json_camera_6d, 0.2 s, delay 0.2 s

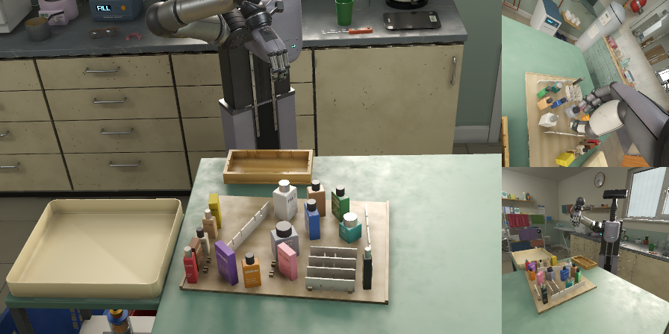R 66 -229 1600, 9 82 57, 48 47 -74, 24, tips 12 21 104, 18 57 105, 3 57 105, -10 59 102. Base. Camera 1102, -8 -82 -57
{"arm": {"position": [0.066, -0.229, 1.600], "rotation": [0.872, -0.338, 0.353, 0.482, 0.467, -0.741], "gripper": 0.024, "thumb": [0.012, 0.021, 0.104], "index": [0.018, 0.057, 0.105], "middle": [0.003, 0.057, 0.105], "ring": [-0.010, 0.059, 0.102]}, "base": [0.000, 0.000, 0.000]}

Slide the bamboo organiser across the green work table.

{"arm": {"position": [0.066, -0.230, 1.601], "rotation": [0.872, -0.338, 0.354, 0.482, 0.465, -0.743], "gripper": 0.024, "thumb": [0.012, 0.021, 0.105], "index": [0.018, 0.058, 0.105], "middle": [0.003, 0.058, 0.105], "ring": [-0.010, 0.058, 0.102]}, "base": [0.035, -0.001, 0.159]}
